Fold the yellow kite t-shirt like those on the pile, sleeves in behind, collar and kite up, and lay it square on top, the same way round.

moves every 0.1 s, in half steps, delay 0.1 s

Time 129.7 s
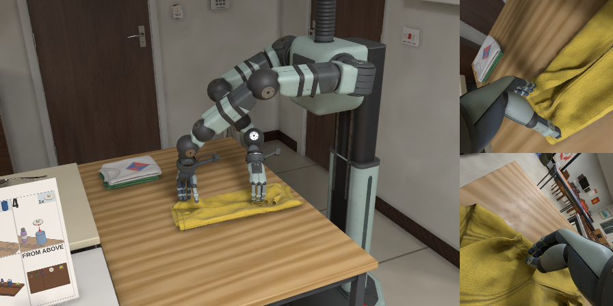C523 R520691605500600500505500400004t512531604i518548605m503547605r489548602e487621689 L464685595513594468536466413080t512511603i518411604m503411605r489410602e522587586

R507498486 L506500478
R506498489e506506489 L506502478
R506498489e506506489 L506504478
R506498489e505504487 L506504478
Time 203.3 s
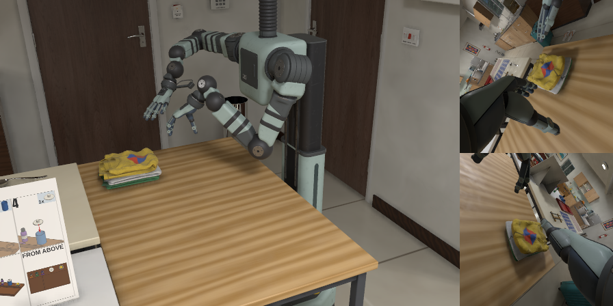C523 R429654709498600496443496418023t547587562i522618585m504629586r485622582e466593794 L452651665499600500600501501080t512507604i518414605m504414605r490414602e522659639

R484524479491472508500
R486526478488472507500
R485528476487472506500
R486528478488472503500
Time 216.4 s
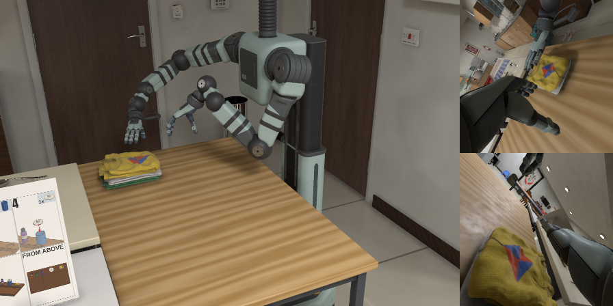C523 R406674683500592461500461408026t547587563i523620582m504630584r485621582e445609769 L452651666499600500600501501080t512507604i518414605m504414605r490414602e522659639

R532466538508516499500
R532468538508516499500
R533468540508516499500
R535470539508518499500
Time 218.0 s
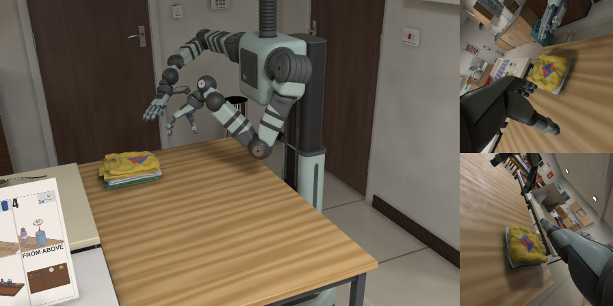C523 R425659710492598481462480410026t547587563i523620582m504630584r485621582e471593797 L452651665499600500600501501080t512507604i518414605m504414605r490414602e522659639

hold
hold
hold
hold
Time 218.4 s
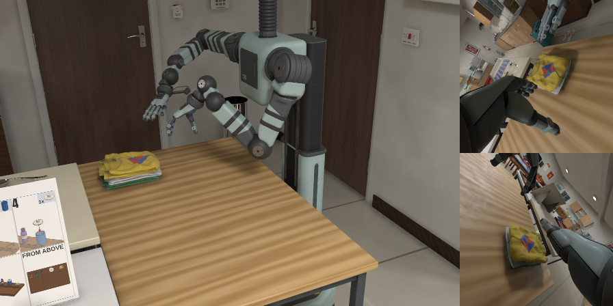C523 R425659710492598481463480410026t547587563i523620582m504630584r485621582e471593797 L452651665499600500600501501080t512507604i518414605m504414605r490414602e522659639

hold
R504500498
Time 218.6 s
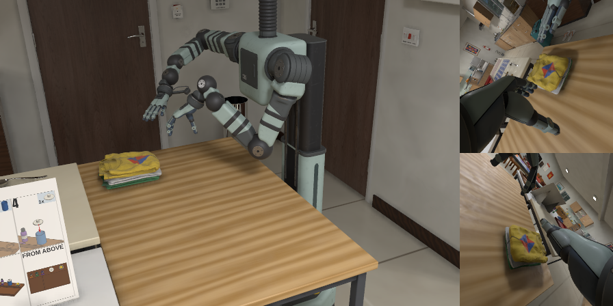C523 R425659710492598481463480410026t547587563i523620582m504630584r485621582e471593797 L452651665499600500600501501080t512507604i518414605m504414605r490414602e522659639

done
